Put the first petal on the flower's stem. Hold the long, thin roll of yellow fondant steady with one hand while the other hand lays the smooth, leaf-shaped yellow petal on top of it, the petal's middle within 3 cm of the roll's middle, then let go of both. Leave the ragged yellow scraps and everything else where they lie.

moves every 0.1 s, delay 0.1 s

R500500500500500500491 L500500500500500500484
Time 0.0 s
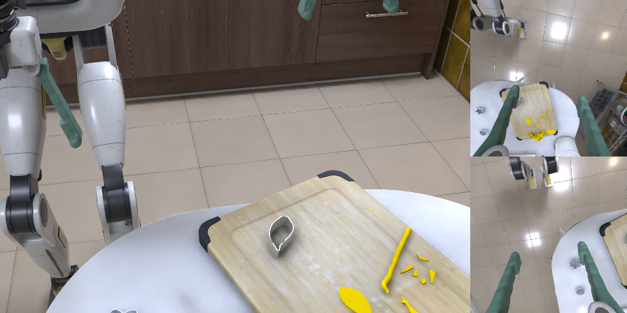C537 R435611401500600500598500519124e367506405 L549588458500600500598500519124e549477526

R502501500501501499500 L502504495500502500500e506505495
R506503501503504498482 L504509488500504500468e514513488
R513506501507507497500 L507518477500507500500e516516475
R519509501510511496490 L510527466500511500466
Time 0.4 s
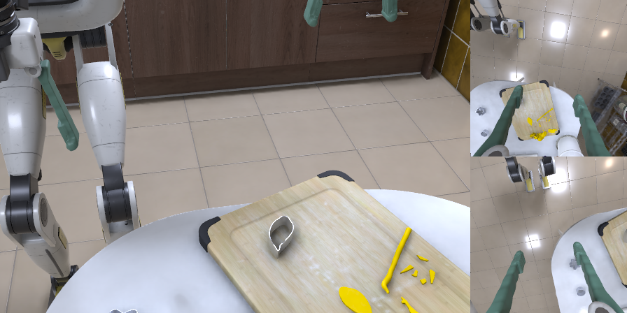C537 R437612401502600503599498515106e366508405 L550590454500600500599500514104e552479523

R522511502512513495500 L513532460500513500500
R523511502512513494490 L513533457500514500478
R523510502512513494500 L513533457499515500500
R523510503512514494489 L513533457499515500476
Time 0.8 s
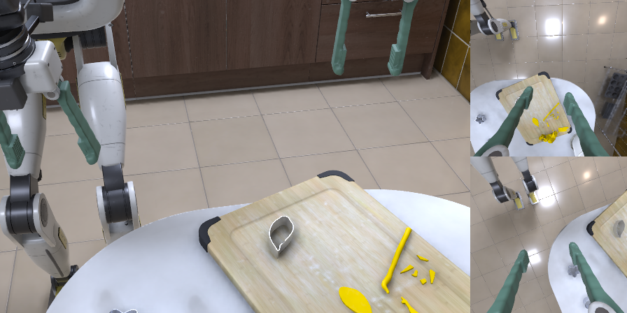C537 R446616402511598519599490495088e368517402 L556604437499600501600501495063e556485504

R523510503512514494500 L513533457499514499500
R523511502512514494489 L513533456498514499476e499524455
R523510501512513494500 L513533456498515500500e500528459
R523510502512513494489 L514533456499515500485e500533460
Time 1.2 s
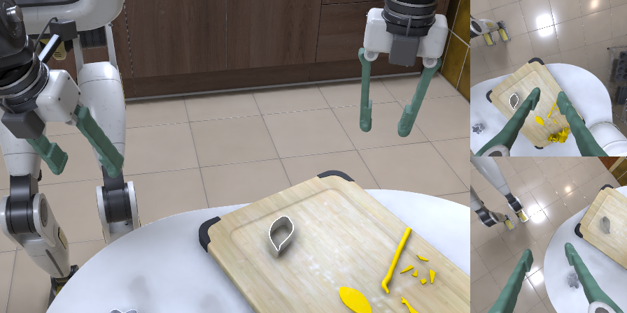C537 R456620403524591533595484472070e368528399 L561618419500600501597500474031e555494482

R524510502512514493500 L513531458499514500500e498535462
R523510501512514493489 L512530461499513499500e497535467
R523510501512514494500 L509523470498510499500
R523509502512514494490 L505513481498506500500
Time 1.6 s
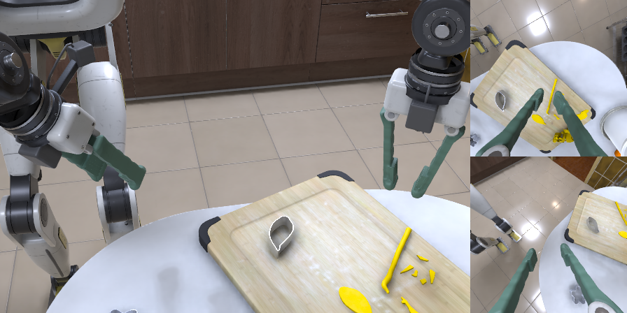C537 R466625404540582542586483451052e367541397 L567631402500600501589501455023e554508465

R524509503512514494500 L503505491499503500500
R523509501512514494489
R523510501512513494500 L500500499
R523510501512514494489
